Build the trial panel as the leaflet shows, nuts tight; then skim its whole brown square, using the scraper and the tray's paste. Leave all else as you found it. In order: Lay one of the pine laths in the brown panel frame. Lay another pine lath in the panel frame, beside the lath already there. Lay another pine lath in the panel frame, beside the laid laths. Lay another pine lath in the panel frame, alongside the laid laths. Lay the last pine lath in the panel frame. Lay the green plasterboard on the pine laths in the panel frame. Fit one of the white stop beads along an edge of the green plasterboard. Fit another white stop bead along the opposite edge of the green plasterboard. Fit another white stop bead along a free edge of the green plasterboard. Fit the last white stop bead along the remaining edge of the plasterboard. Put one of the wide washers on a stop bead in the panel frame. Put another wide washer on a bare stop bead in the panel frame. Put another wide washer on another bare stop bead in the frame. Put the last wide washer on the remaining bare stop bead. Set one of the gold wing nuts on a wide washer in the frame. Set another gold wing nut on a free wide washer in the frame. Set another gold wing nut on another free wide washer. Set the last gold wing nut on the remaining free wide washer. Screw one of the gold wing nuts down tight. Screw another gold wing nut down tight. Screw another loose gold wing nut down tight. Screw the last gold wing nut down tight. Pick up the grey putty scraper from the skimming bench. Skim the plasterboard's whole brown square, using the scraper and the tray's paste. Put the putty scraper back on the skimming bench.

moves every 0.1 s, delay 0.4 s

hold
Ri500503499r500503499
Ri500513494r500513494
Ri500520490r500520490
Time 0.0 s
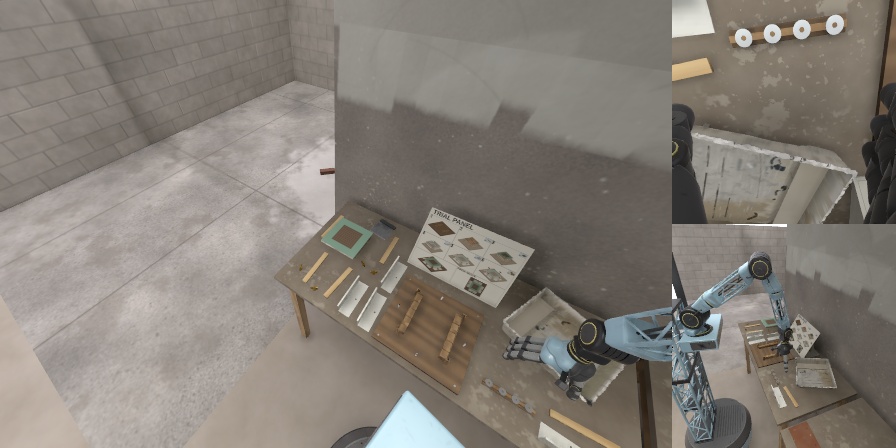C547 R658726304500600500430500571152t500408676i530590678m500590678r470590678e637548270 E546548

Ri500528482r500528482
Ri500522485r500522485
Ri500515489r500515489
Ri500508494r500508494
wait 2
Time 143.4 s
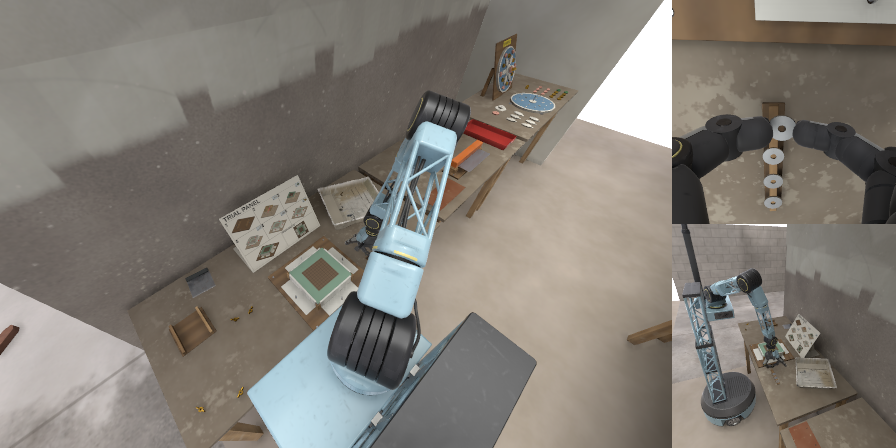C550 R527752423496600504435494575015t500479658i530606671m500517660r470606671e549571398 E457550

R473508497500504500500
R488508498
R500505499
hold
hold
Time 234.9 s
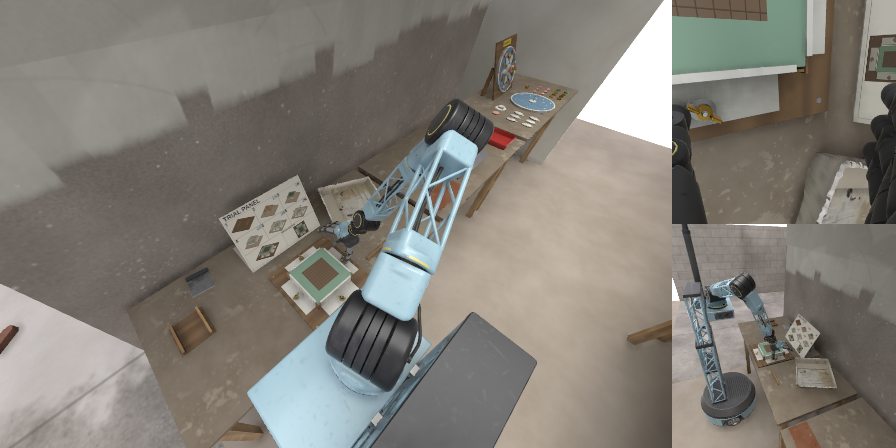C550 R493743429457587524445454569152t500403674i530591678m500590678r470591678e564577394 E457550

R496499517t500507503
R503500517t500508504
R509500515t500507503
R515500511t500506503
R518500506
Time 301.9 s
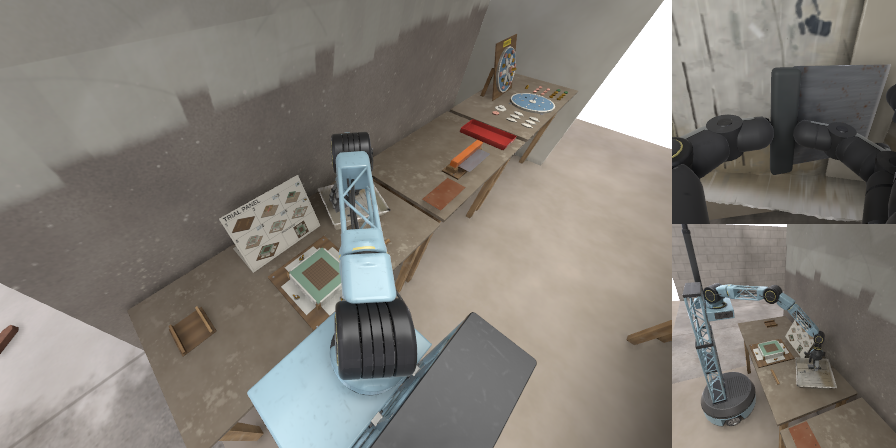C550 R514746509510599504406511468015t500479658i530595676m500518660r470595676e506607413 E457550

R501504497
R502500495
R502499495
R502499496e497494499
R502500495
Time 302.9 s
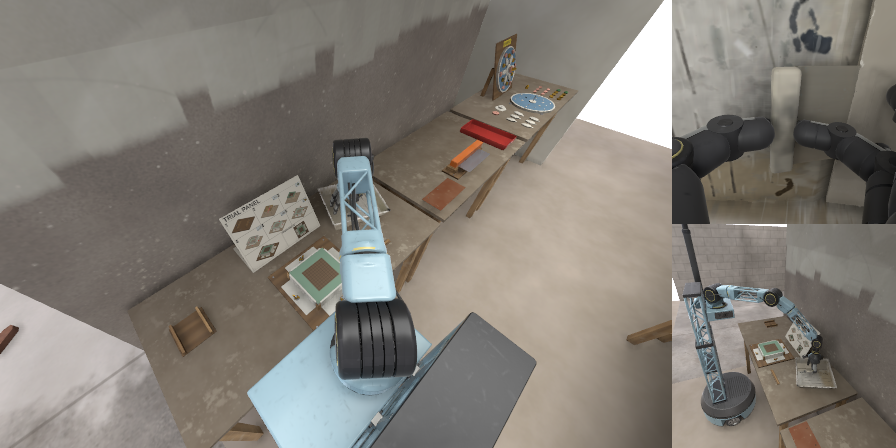C550 R514753506509600503406509468015t500480658i530595676m500518661r470595676e507611414 E457550

R502499495
R502499495
R501499495
R501500496
hold
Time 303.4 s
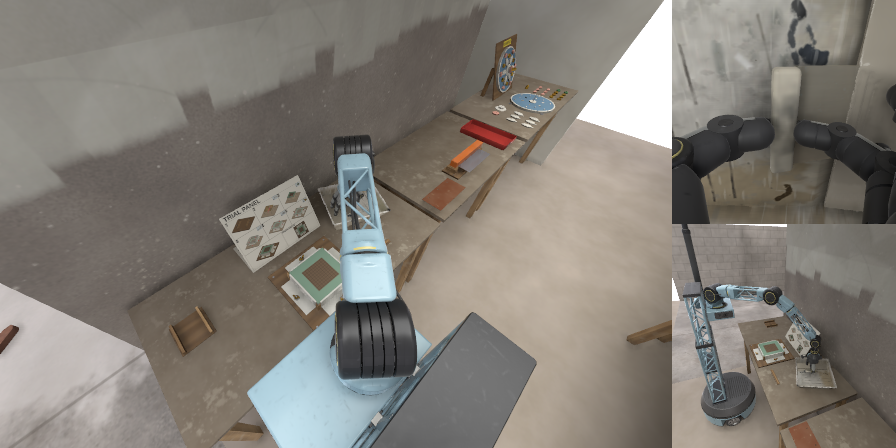C550 R515753503509600503406509468015t500480657i530595676m500518661r470595676e508609413 E457550

hold
hold
hold
hold
hold
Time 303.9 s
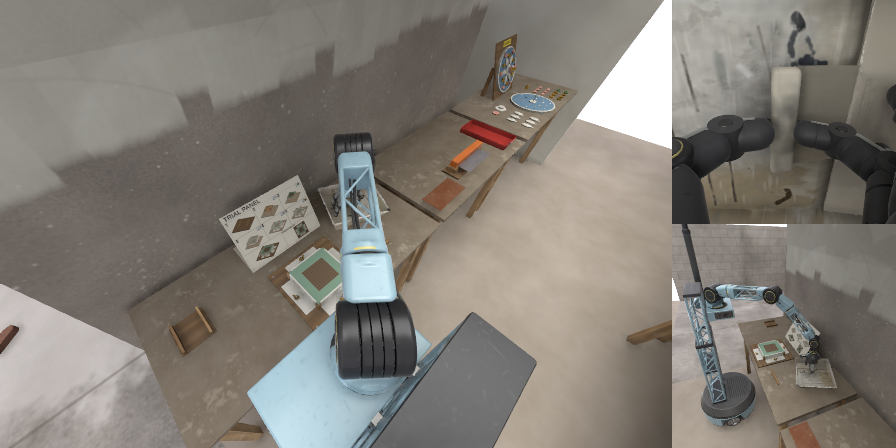C550 R515753502509600503406509468015t500480657i530595676m500518661r470595676e508607413 E457550

R501491500t500506498m500487493
R502482500
R504474501
R505472500
R503466500
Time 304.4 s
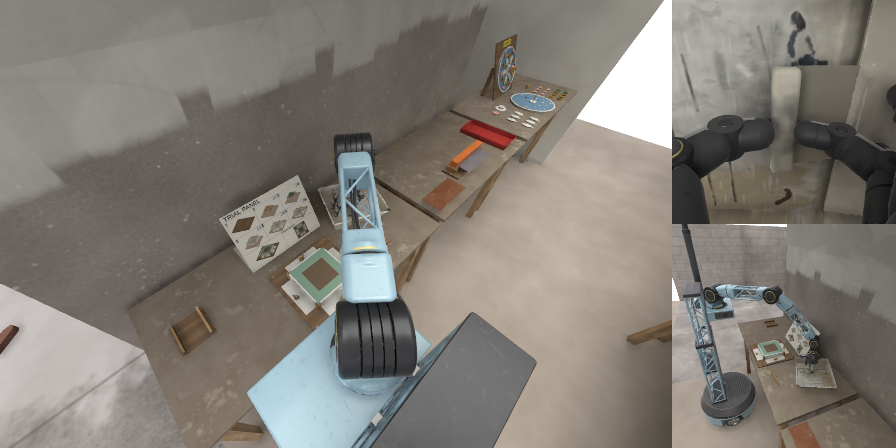C550 R515753502509600503406509468015t500480657i530595676m500518661r470595676e508607413 E457550

R499461495
R492460480500498500500
R486465464500496500500
R481477451499494499500
R478490444499494499500
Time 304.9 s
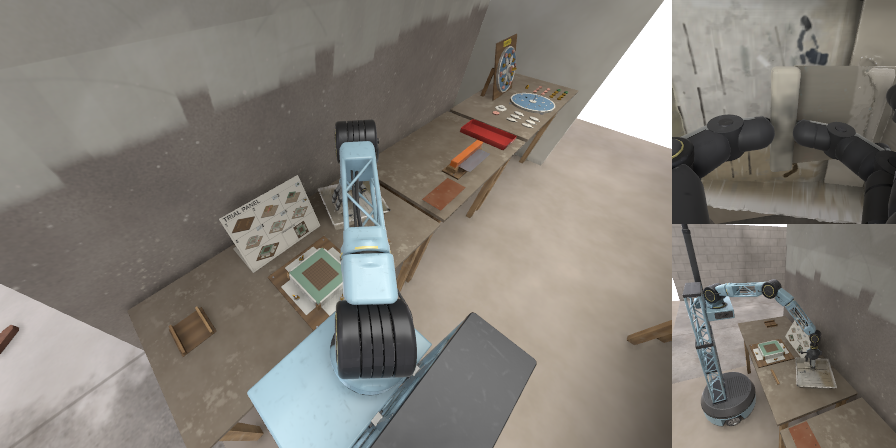C550 R517736501509600504406509468014t500480658i530595676m500518661r470595676e509592410 E457550

R476498441499493499500
R477499440499493500500e480467481
R477499440499492500500e479470481
R477500440500492499500e479473482
R477500441500492499500e479476482
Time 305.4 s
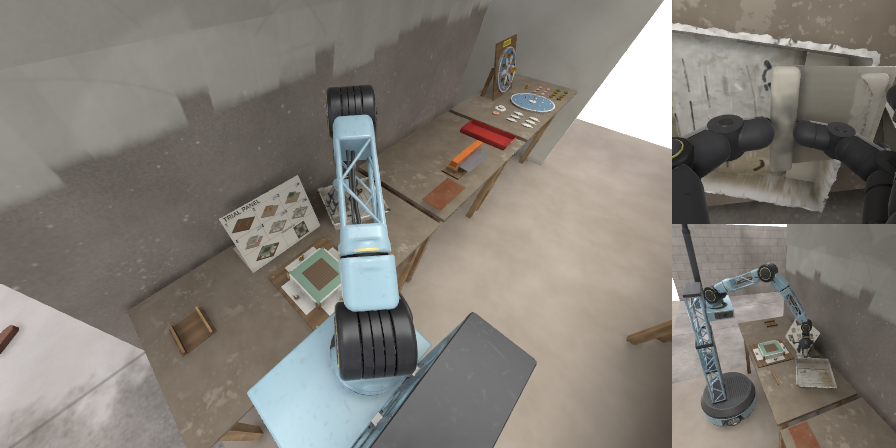C550 R509726480509599505409511461014t500480658i530595676m500518661r470595676e504571403 E457550

R477500440499491499500e477479482
R477500440499491499500e475481481
R476500441499492500500e473483481
R477500441499493500500e471485480
R477499441500493499500e468487479
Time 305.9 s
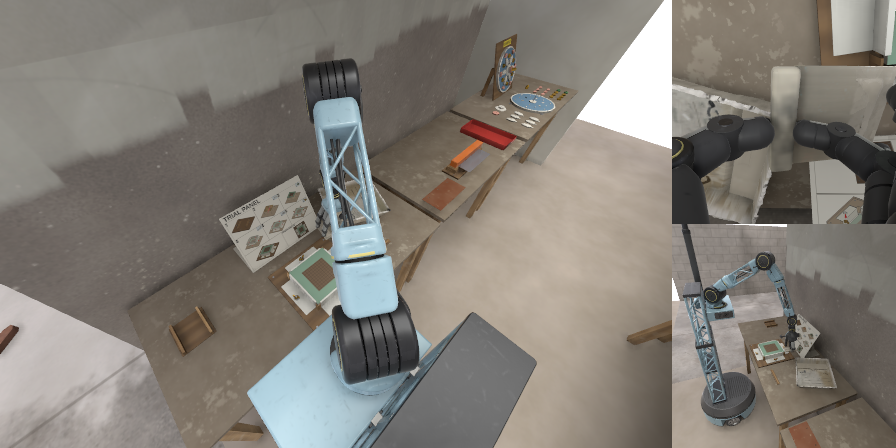C550 R497726449510599507416512448014t500480658i530595676m500518661r470595676e493555393 E457550

R477502441500494499500e465491480
R478505443500495500500
R483514455499496500500
R488522470
R494521486499499500500
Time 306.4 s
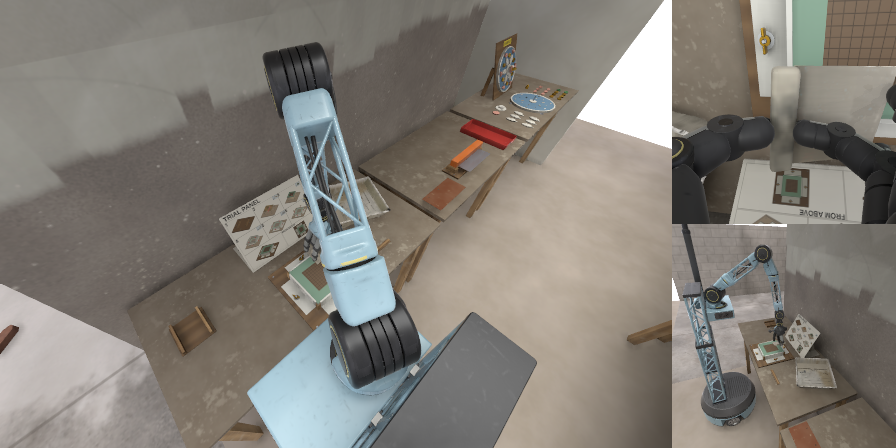C550 R484726418510599509424513436014t500480658i530595676m500518661r470595676e477546383 E457550

R498513496
hold
R501501500
R500500500
hold
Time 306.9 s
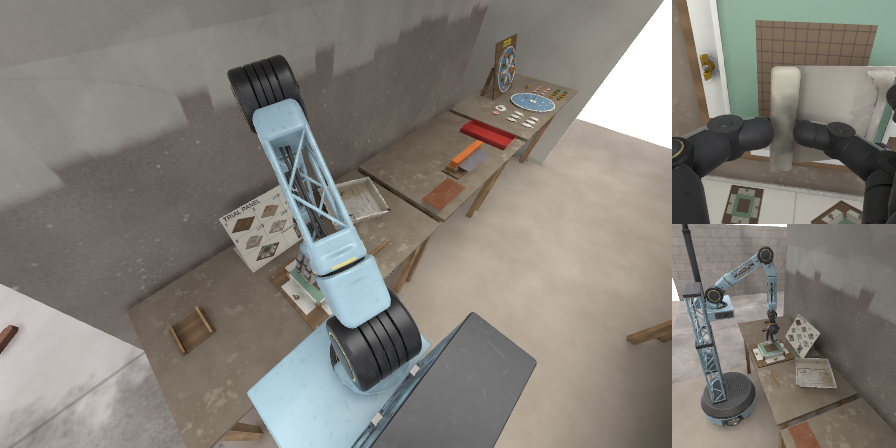C550 R478734401509599509427513433014t500480658i530595676m500518661r470595676e462551379 E457550

hold
hold
R500501500
R500510500503499498500
R500518499505499496500
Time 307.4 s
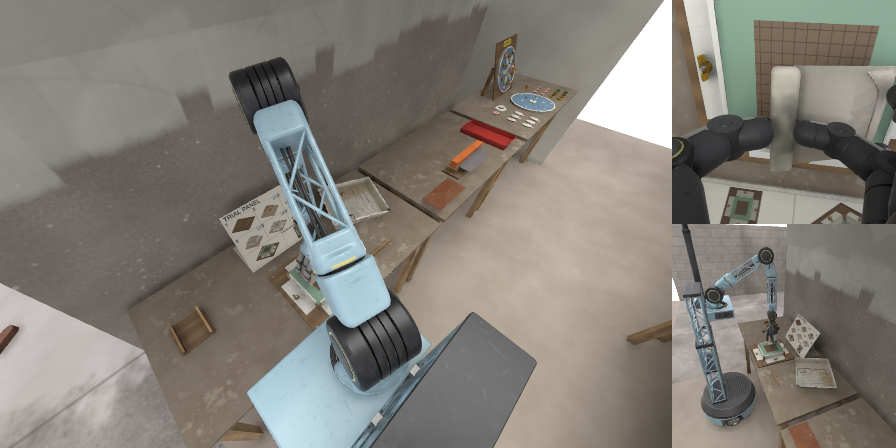C550 R478735401509599509427513433014t500480658i530595676m500518661r470595676e462552380 E457550

R498520498505499496500
R499516499504499497500
R501509500503499498500t500508495m500487493e482513496
hold
hold
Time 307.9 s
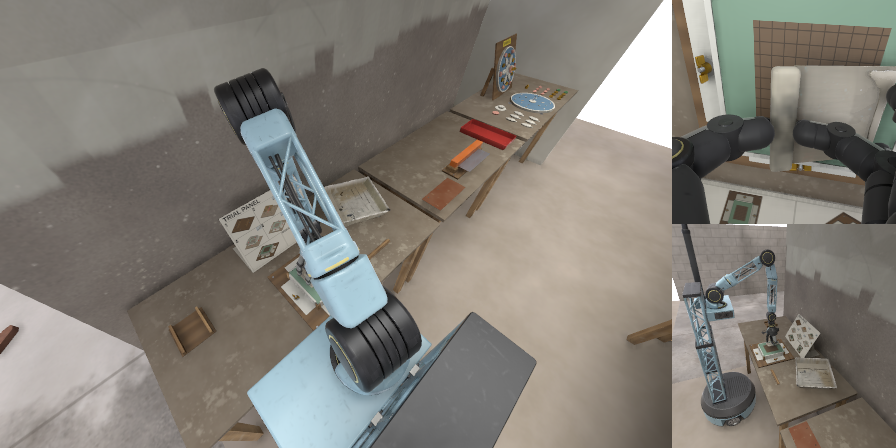C550 R478741401513598514429519433014t500480658i530595676m500517661r470595676e451559378 E457550

hold
hold
R506503505
R512504511502500498500
R516504514
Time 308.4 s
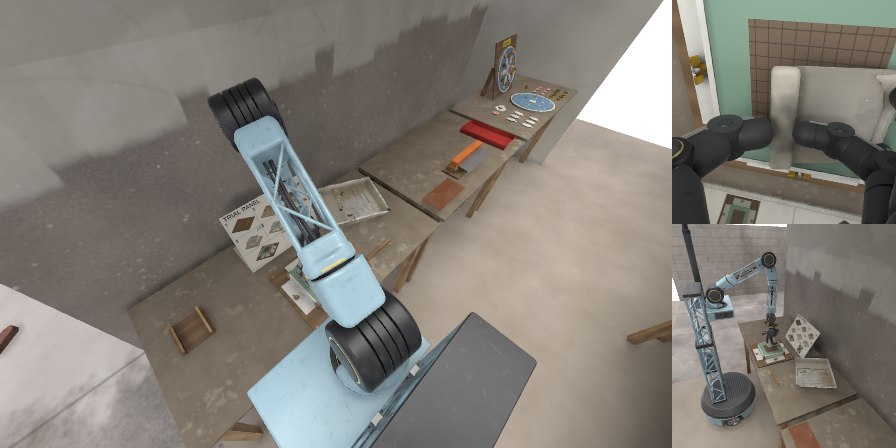C550 R478742401513598515429519432014t500480659i530596675m500517660r470596676e450561379 E457550

R516503515
R515503514
R515503514
R515503514
R516503515
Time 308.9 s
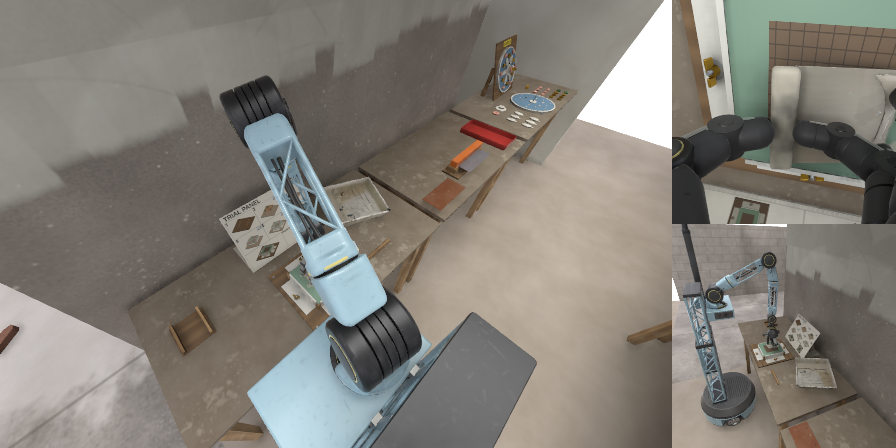C550 R482742405512598514429519432014t500480658i530596675m500517661r470596675e454561382 E457550

R516503514
R516503514
R515503514
R515503514
R515503514
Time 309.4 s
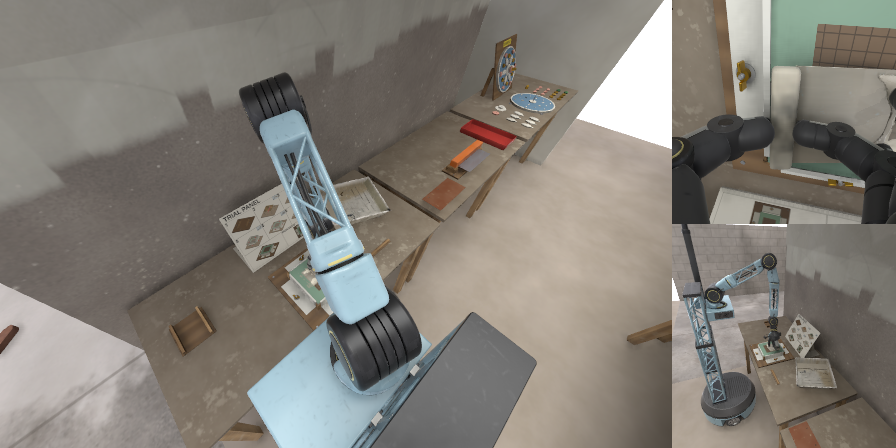C550 R489742412512598514429519432014t500480658i530596675m500517661r470596675e463561387 E457550

R515503514
R516503514
R515503514
R515503514
R514503513
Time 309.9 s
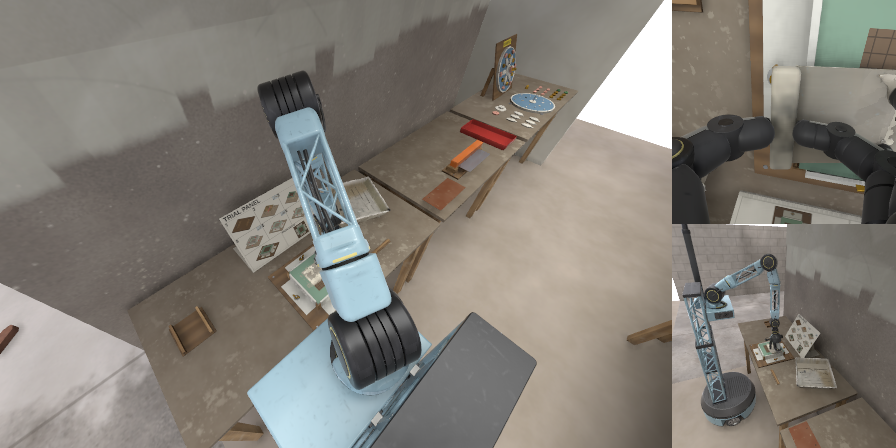C550 R497742419513598514429519432014t500480658i530596675m500517661r470596675e471561391 E457550

R510503509
hold
hold
hold
hold
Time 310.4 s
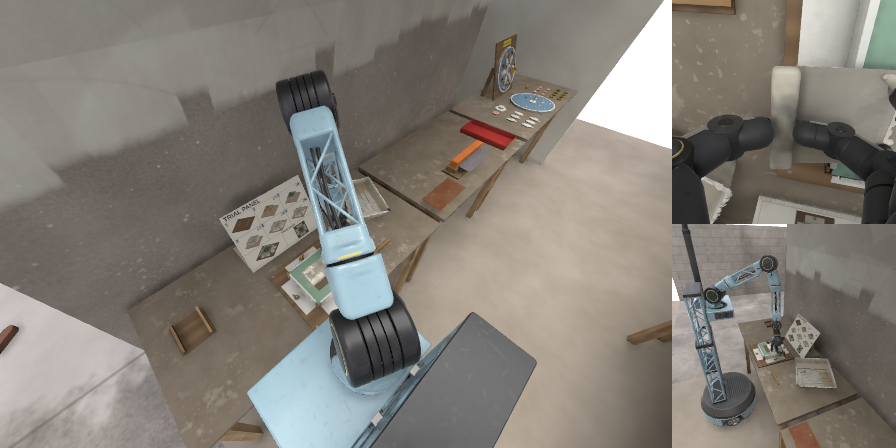C550 R504742425513598514429519432014t500480658i530596675m500517661r470596676e479562394 E457550

hold
hold
hold
hold
hold
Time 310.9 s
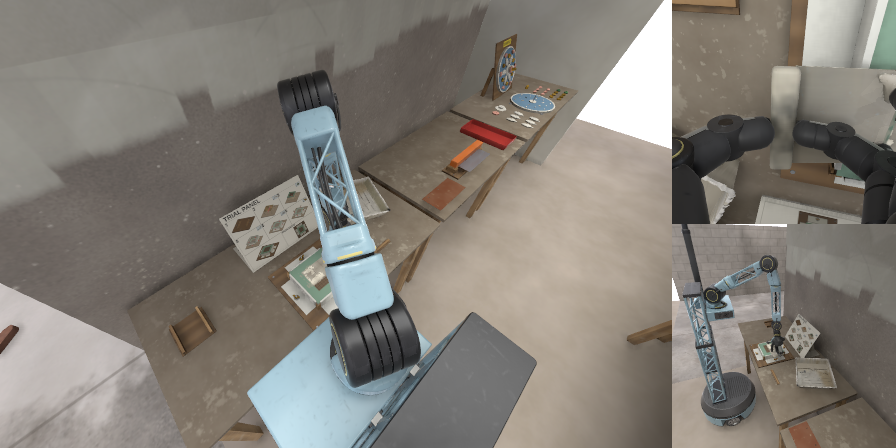C550 R504742426513598514429519432014t500480658i530596675m500517661r470596676e480562394 E457550

R501493500
R501484500
R500480500
R499481501
R501482508
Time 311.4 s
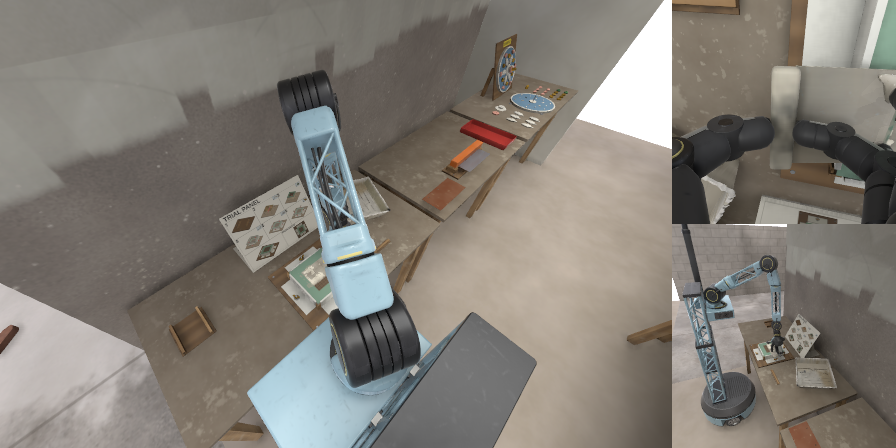C550 R504742425513598514429519432014t500480658i530596675m500517661r470596676e480562394 E457550

R503482517500501500500
R505487532500503500500
R506493548500505500500
R506499558499508500500
R507500563500509501500e521519517
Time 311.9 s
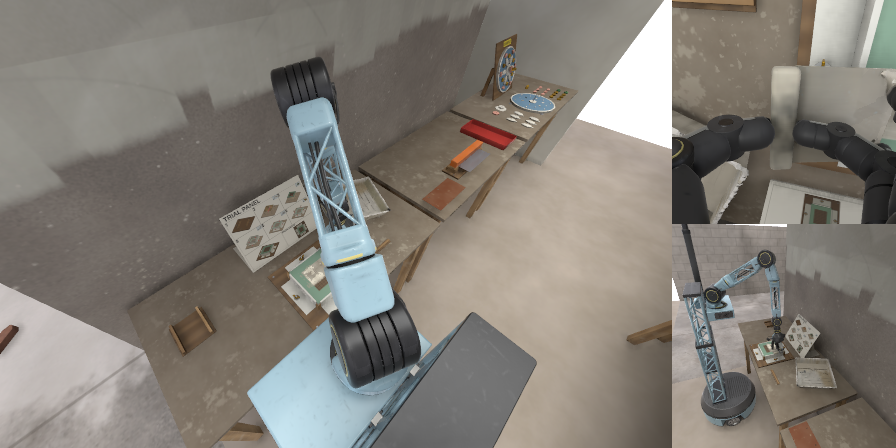C550 R505733427514598516429522433014t500480658i530595676m500517661r470595676e479554389 E457550

R508500563500510501500
R507500562500511501500
R507501562500512501500
R508501563501512501500
R507501563501511501500
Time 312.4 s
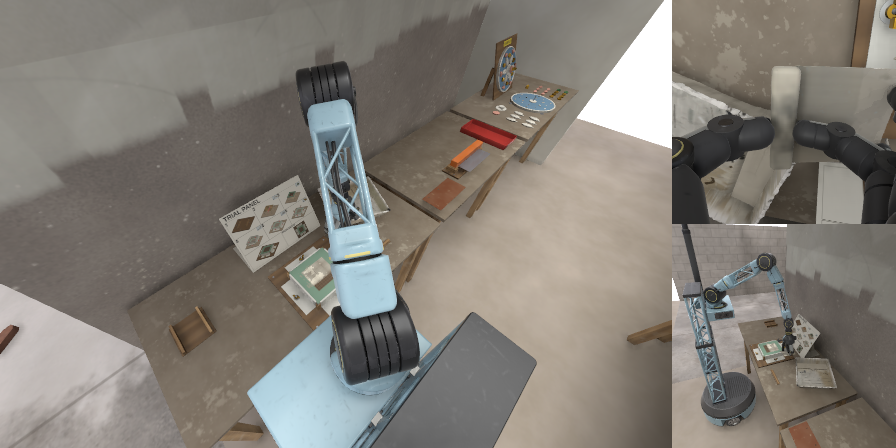C550 R508730458516598513420520443014t500480658i530595676m500517661r470595676e491560396 E457550

R507501561501510501500
R507504558501508501500
R507507554501507501500
R505515542
R503524528501502500500
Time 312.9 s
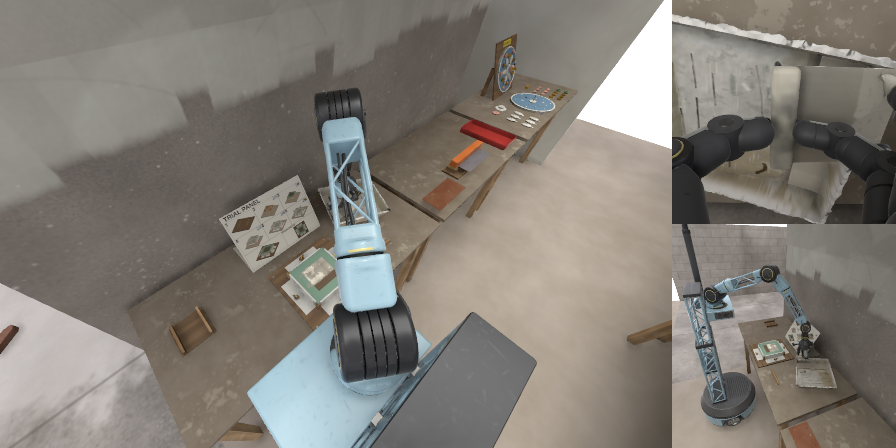C550 R511731487517598509411519459014t500480658i530595676m500517661r470595676e497573404 E457550

R502524514
R501516506
R500506501
R499501499501500500500
R499500499
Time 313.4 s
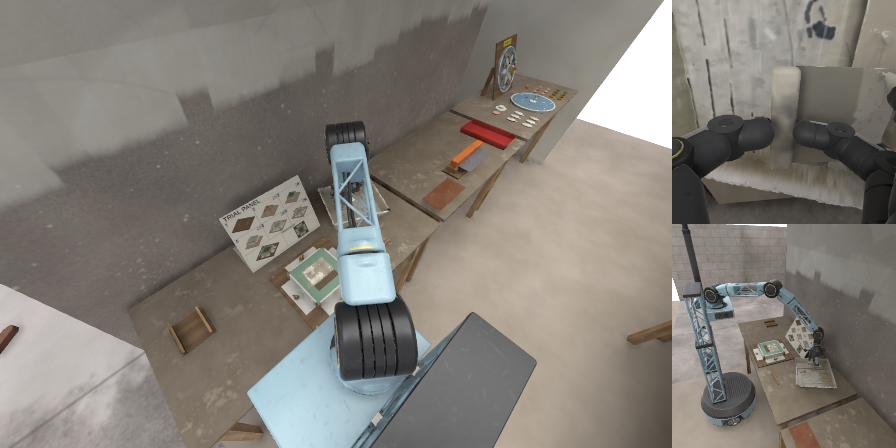C550 R514740509517598507407518468014t500480658i530595676m500517661r470595676e502601412 E457550

hold
hold
hold
hold
R498510499502500497500
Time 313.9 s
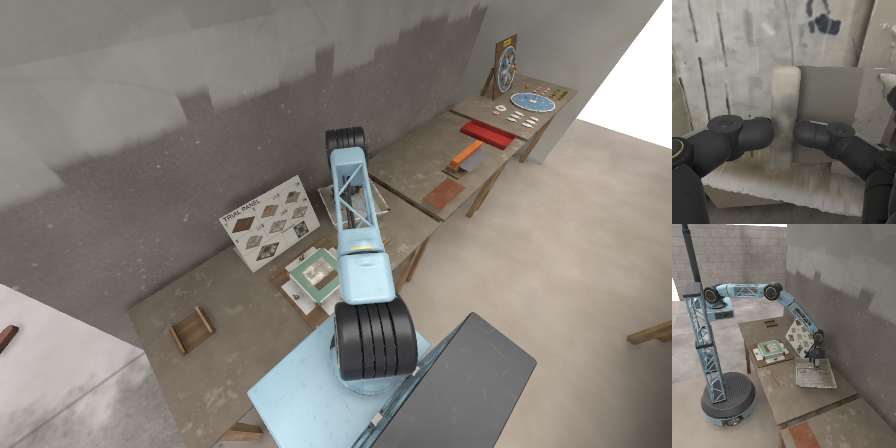C550 R514741510517598508407518468014t500480658i530595676m500517661r470595676e502602412 E457550

R496521498504499494500
R495525498504499495500
R496519499
R500512499
R500508499500500500500
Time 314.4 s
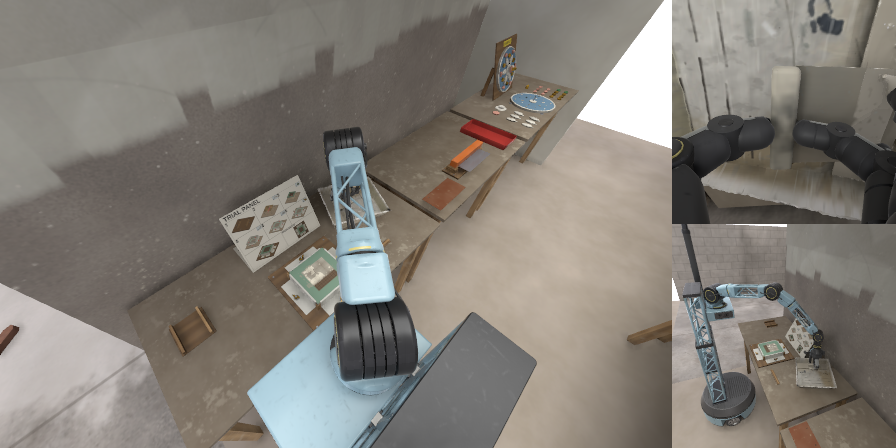C550 R514744509519598510408521468014t500480658i530595676m500517661r470595676e501603413 E457550

R500503498
R501500496
R502499495
R502499495
R501500495
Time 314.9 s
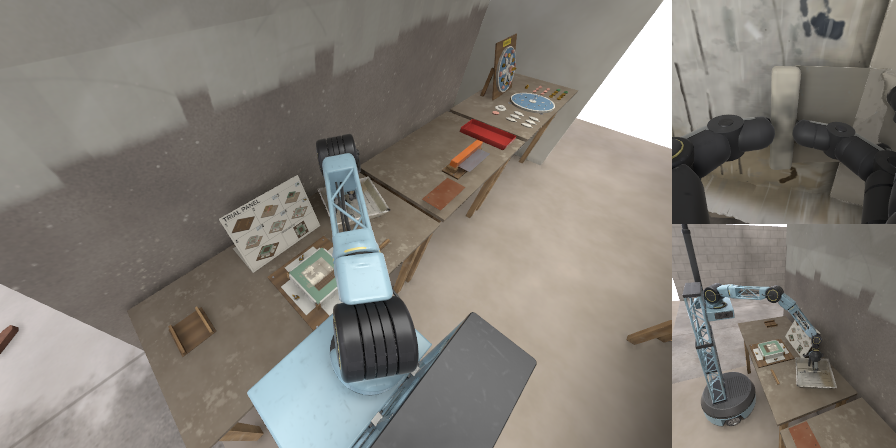C550 R513752509522597512409525468014t500480658i530595676m500517661r470595676e497609413 E457550

R501500495
R501500494
R502499494
R502499495
R502500495
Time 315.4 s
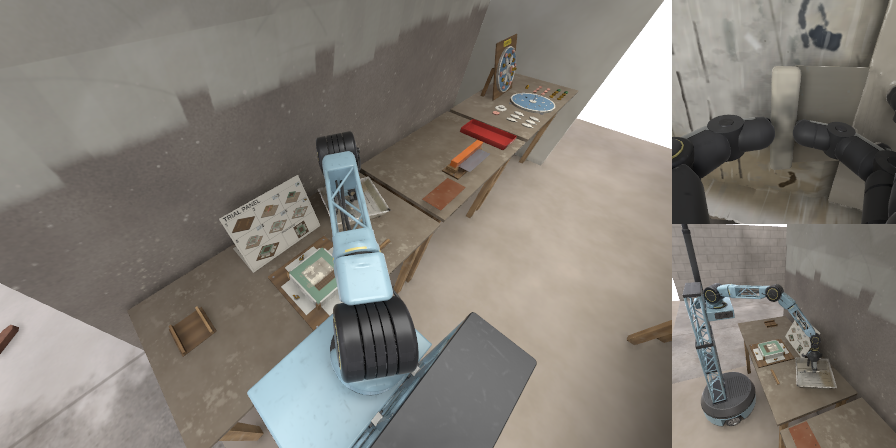C550 R514752507522597513409525468014t500480658i530595676m500518661r470595676e496607412 E457550

R501500495
R501499495
R502499495
R502499495
hold
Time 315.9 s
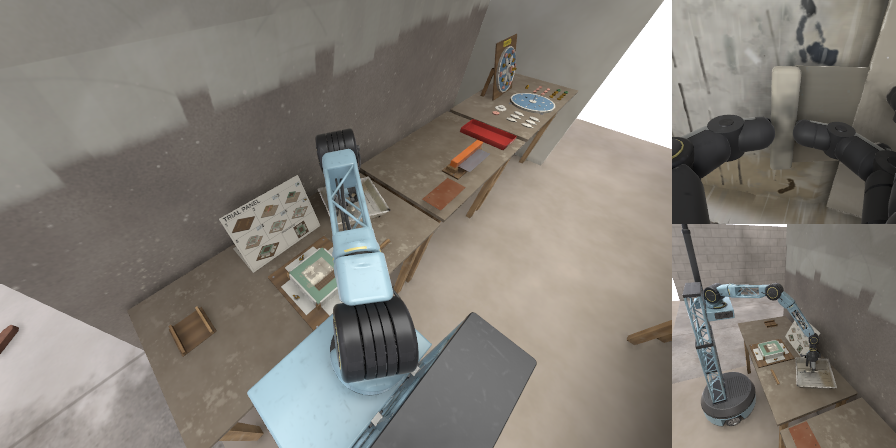C550 R515752504522597512409525468014t500480658i530595676m500518661r470595676e496605412 E457550

hold
hold
hold
hold
hold
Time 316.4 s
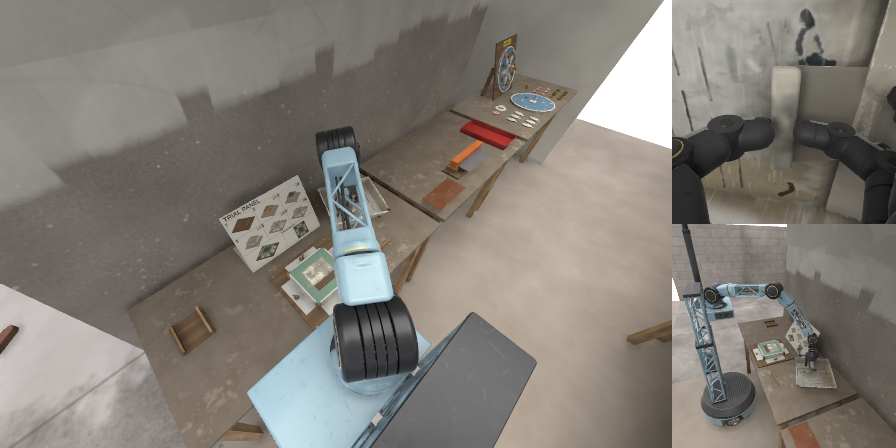C550 R515752502522597513409525468014t500480658i530595676m500518661r470595676e496603412 E457550

R501493500
R502486500
R504478501e498484497
R504473501e500480496
R502465500e501472494
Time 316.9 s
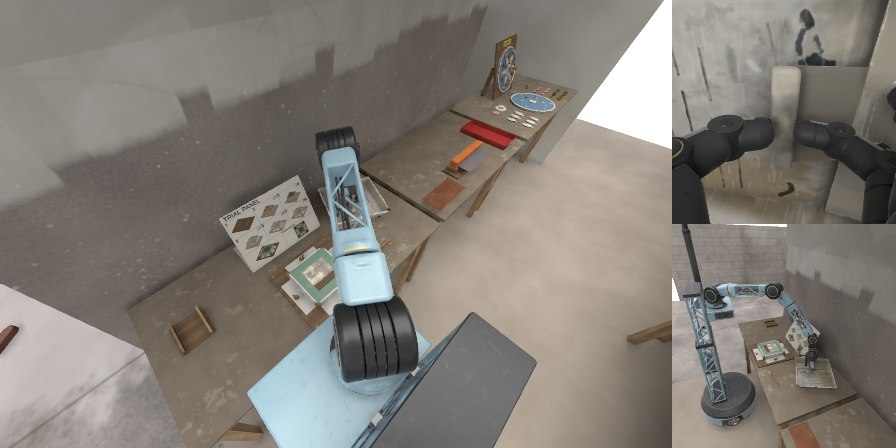C550 R515751502522597512409525468014t500480658i530595676m500518661r470595676e496602412 E457550

R499459494
R493459477500498500500
R487466459499496500500
R483479446499494499500
R482491440500494499500
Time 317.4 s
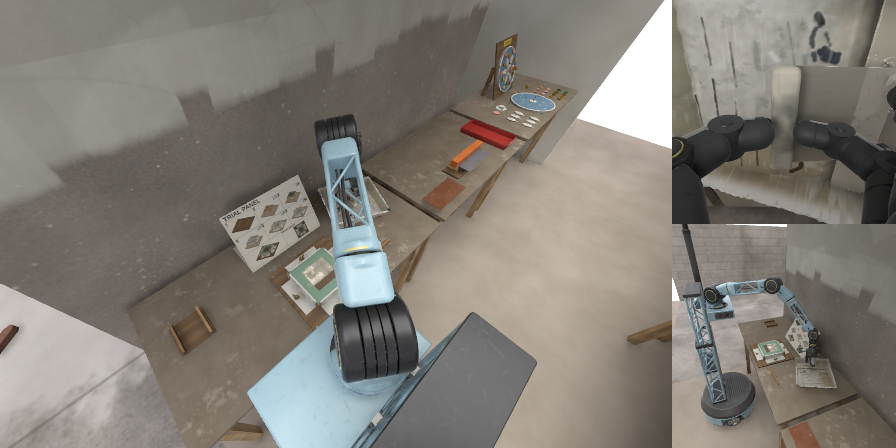C550 R517738502522597513409525468014t500480658i530595676m500518661r470595676e496593410 E457550

R480499437500493499500
R480500437499493499500
R480500437499492499500
R480500438499492499500
R480500438499492499500
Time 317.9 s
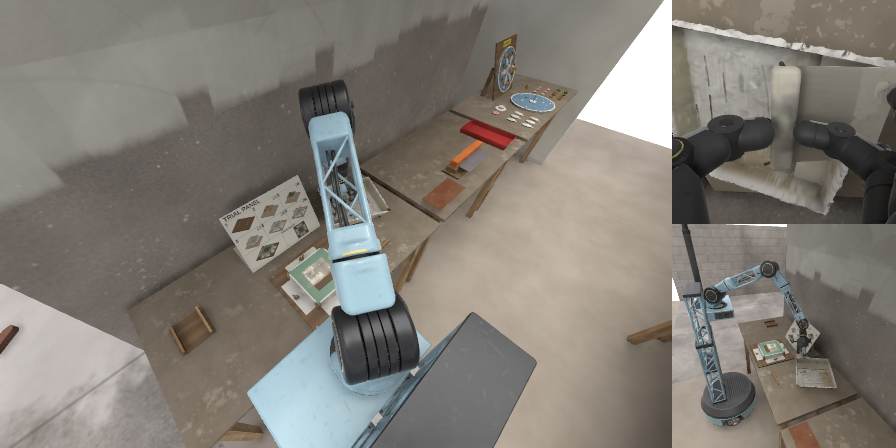C550 R509726478522596516412526460014t500480658i530595676m500518661r470595676e489568400 E457550

R481500438499492499500
R481500437500492500500
R480500437500492500500
R481500437499493499500
R480501438499493499500
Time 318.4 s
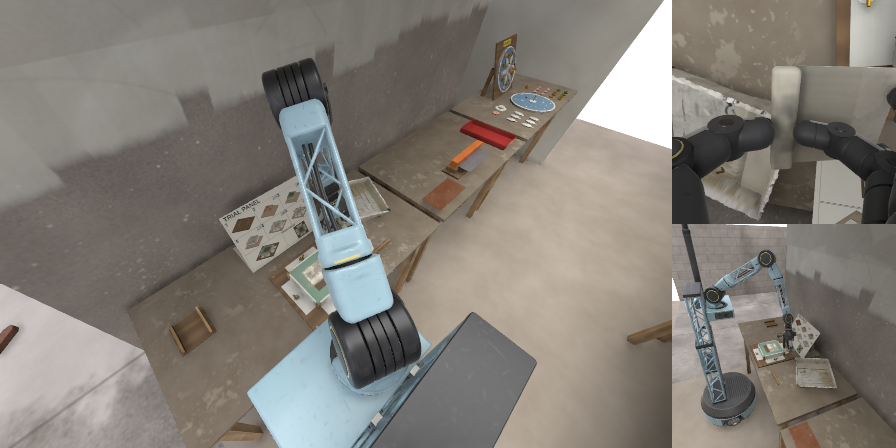C550 R499726446520596519419527448014t500480658i530595676m500518661r470595676e475555388 E457550

R480503439500494499500e459499471
R482506441500495499500e459505473
R486515454500496500500e464515483
R491523470e471524495
R496521486e483521503
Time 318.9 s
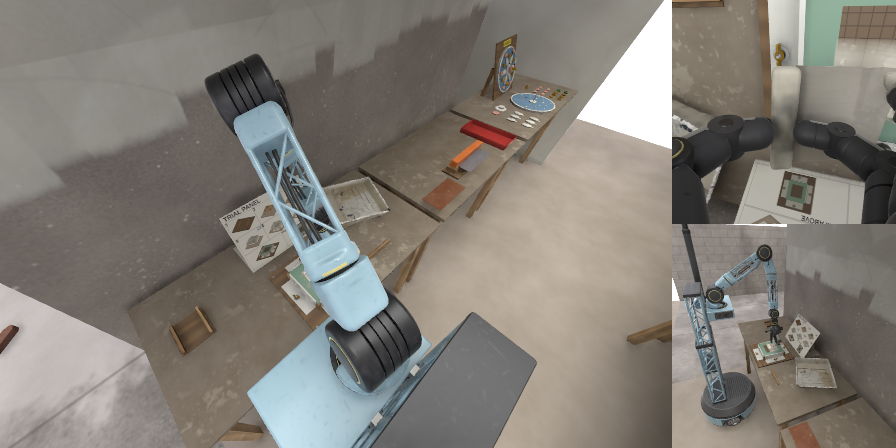C550 R489726413518596522427528437014t500480658i530595676m500518661r470595676e455549374 E457550

R499512496499500500500e494511505
R500504499e500504503
Re502501502
hold
hold
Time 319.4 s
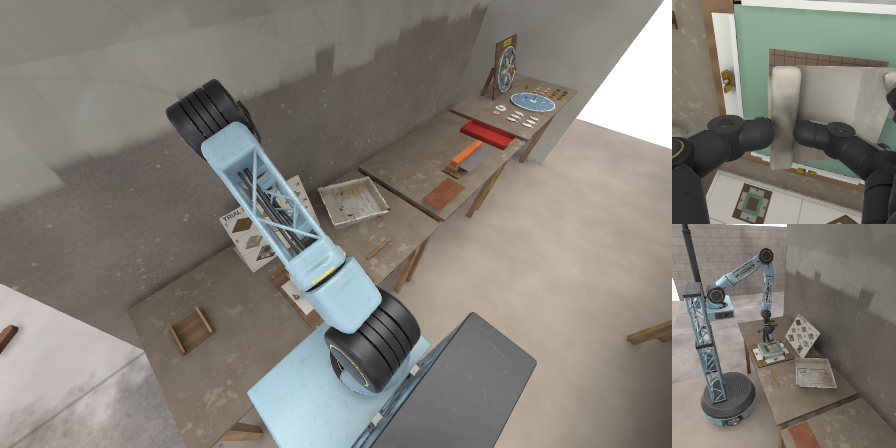C550 R484734396518596523430529434014t500480658i530595676m500518661r470595676e438558366 E457550

hold
hold
R500501500
R500508500
R500515499
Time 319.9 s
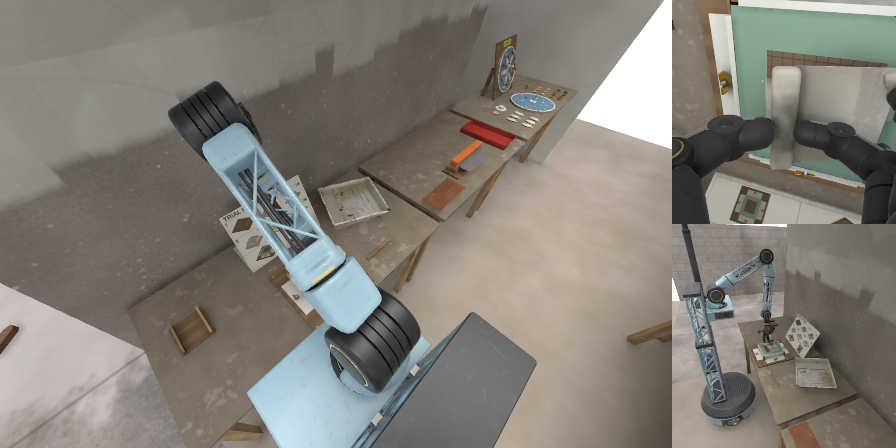C550 R484735396518596522430528434014t500480658i530595676m500518661r470595676e437559367 E457550

R500516499500499501500
R500513499
R500507500
hold
hold
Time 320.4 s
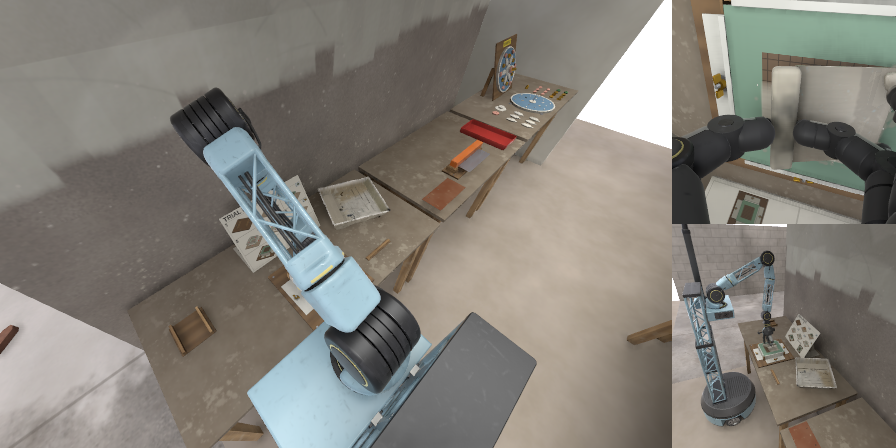C550 R484739395518596522430528434014t500480658i530595676m500518661r470595676e436562369 E457550

hold
hold
R505504506
R511504511
R515503515
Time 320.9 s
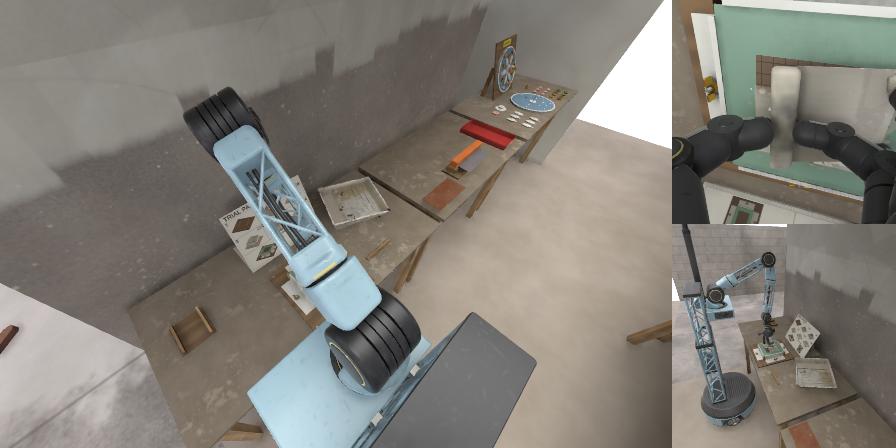C550 R483741395515597520430525433014t500480658i530596675m500517661r470595676e440563373 E457550

R516503515503500498500
R515503514
R515503514e499509505
R515503515e499509505
R515503515
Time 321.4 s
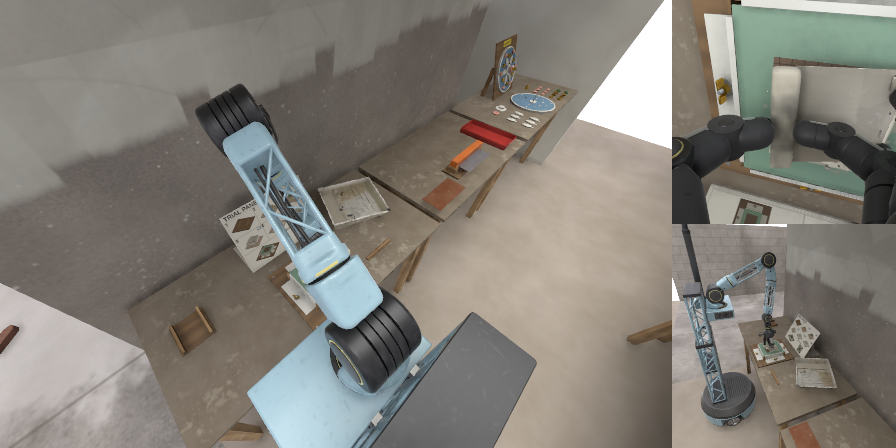C550 R488741400515597520430524433014t500480658i530596675m500517661r470595676e445563378 E457550

R515503514
R515503514
R515503514
R515503514
R515503514
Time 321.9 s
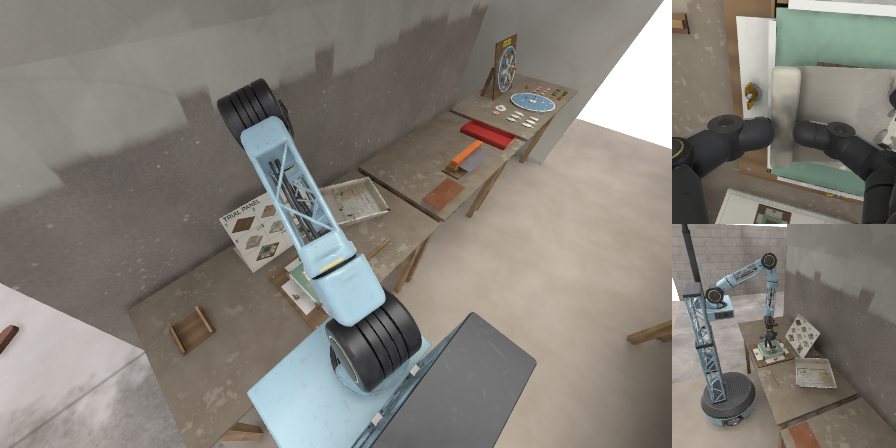C550 R496741407515597520430524433014t500480658i530596675m500517661r470595676e455563383 E457550

R515503514
R515503515
R515503514
R515503514
R514503513
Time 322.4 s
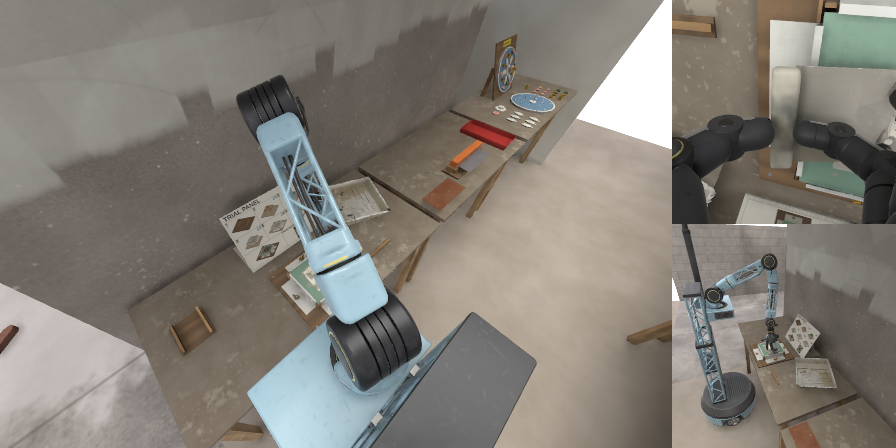C550 R503741414515597520430524433014t500480658i530596675m500517661r470595676e463563388 E457550

R509503509
hold
hold
hold
hold
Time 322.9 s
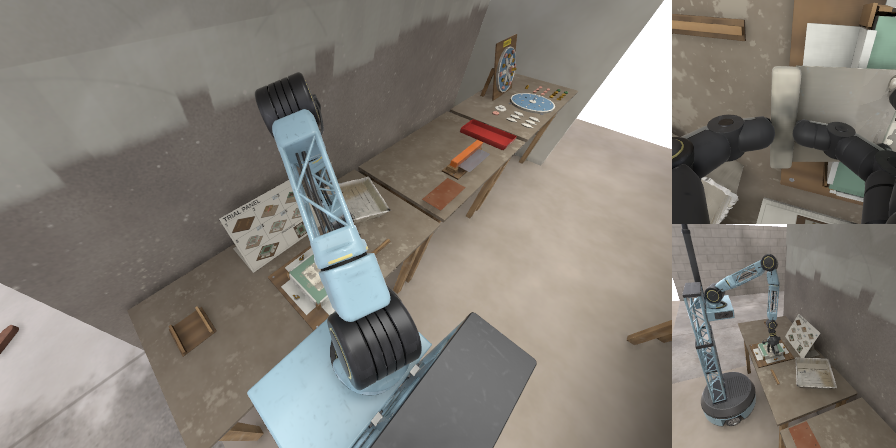C550 R509741420515597520430524433014t500480658i530596675m500517661r470595676e470563391 E457550

hold
hold
hold
hold
hold
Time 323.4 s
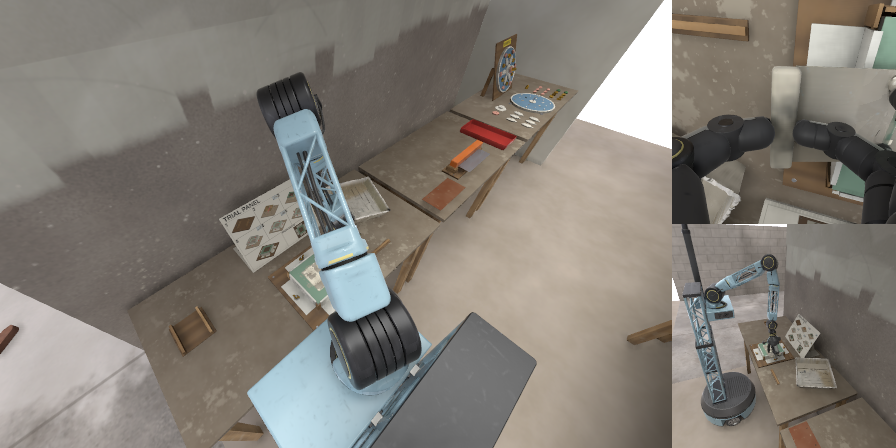C550 R509741420515597520430525433014t500480658i530596675m500517661r470595676e470563391 E457550

hold
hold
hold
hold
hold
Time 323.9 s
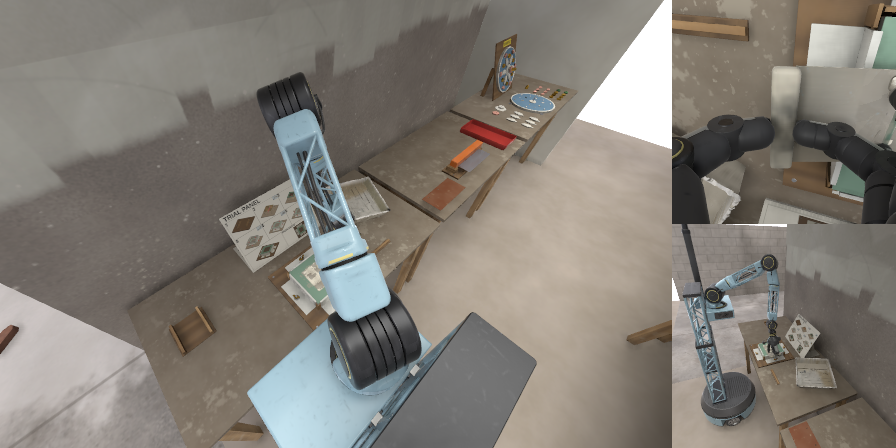C550 R509741420515597520430525433014t500480658i530596675m500517661r470595676e470563391 E457550

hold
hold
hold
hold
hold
